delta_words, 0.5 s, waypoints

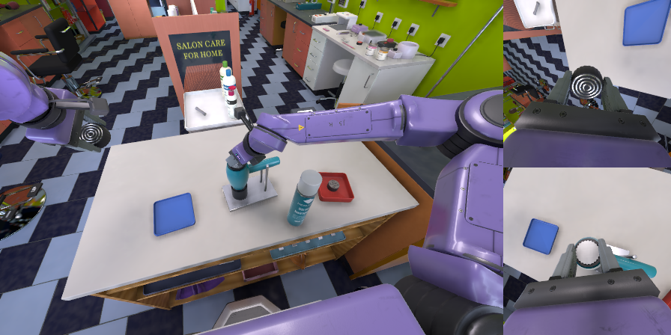R -47 427 402, -43 80 41, 68 0 73, 41. L -369 288 342, -14 85 51, -4 51 -86, 56. Base. Head -12 50. Camera 650, 0 76 64, 100 0 0

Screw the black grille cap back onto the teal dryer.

R down 2 away 2 tipnear 1 close 8 L down 1 away 3 tipaway 0 close 10 B500500500 E500500
